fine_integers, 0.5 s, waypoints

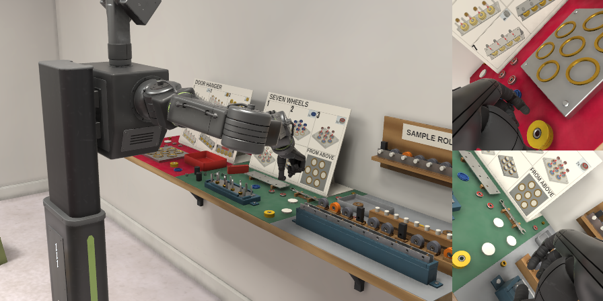R 407 -307 141, 0 -1 -100, 95 30 0, 12, tips 14 22 91, 14 57 92, 5 36 62, -9 34 55, -18 33 50. L 430 665 27, 0 0 -100, -100 9 0, 34, tips 13 -8 105, 13 -72 106, 5 -37 62, -8 -34 55, -18 -33 50. Base. Camera -626 -1411 640, 57 78 -27, 81 -59 1
40733,-30702,14108,18521,25308,-41,1199,1437,2197,9059,1426,5678,9169,524,3634,6216,-867,3398,5513,-1818,3286,5014,43025,66487,2730,21127,-23229,50,3396,1287,-753,10459,1313,-7153,10554,500,-3667,6240,-828,-3373,5523,-1802,-3287,5019,0,0,0

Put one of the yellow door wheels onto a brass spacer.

40216,-37774,15444,18634,25230,-56,1246,1444,2201,9059,1427,5594,9155,524,3649,6180,-872,3397,5502,-1806,3260,5035,43023,66483,2722,21127,-23223,30,3422,1290,-724,10459,1316,-7171,10554,510,-3675,6284,-830,-3372,5525,-1783,-3289,5032,-2,11,1
